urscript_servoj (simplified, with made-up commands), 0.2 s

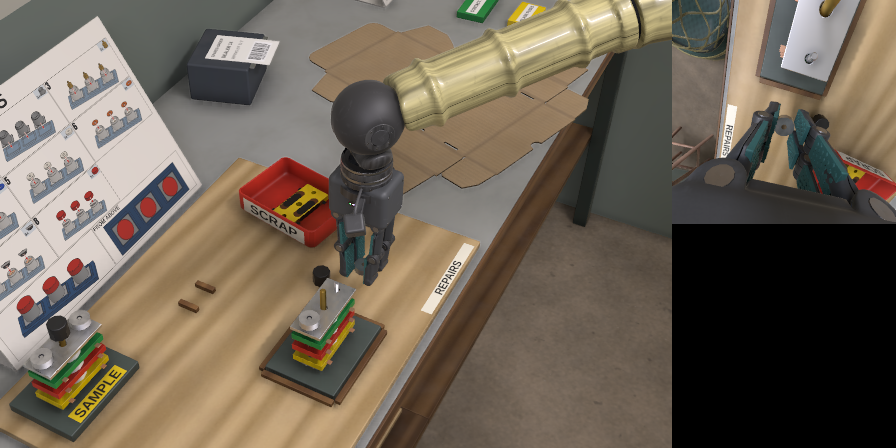R joints 122 31 65 107 -65 -76 -43, 691 -47 886, 0 1 -100, 95 32 0, 22. Torso joints 435. Camera 46 577 1774, 55 -49 -68, -67 -74 -1
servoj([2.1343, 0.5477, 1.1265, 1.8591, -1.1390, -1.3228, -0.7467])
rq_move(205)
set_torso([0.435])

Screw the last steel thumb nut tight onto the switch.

servoj([2.1694, 0.5225, 1.1619, 1.8349, -1.0890, -1.3677, -0.7422])
rq_move(230)
